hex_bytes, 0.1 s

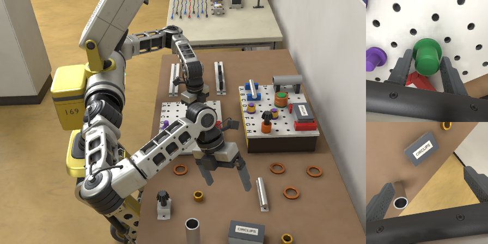R 72 752 700, 30 94 -17, 78 -34 -53, 110. L -4 925 1241, 0 100 0, 72 0 69, 44. Base. Camera 976, -4 61 79, 100 6 0

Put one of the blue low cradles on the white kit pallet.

80080080080080080000080980D72180080080099B800800800
